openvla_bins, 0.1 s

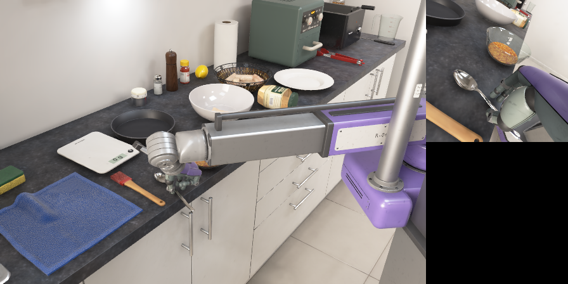R -100 125 1133, -20 78 59, 60 -38 71, 20, tips 15 30 122, 24 65 123, 6 65 123, -9 31 78, -18 33 70. Camera 1606, 2 -87 -50

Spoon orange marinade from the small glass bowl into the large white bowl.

134 127 124 119 124 135 62 128 128 128 128 128 128 128 128 128 128 128 128 128 128 128
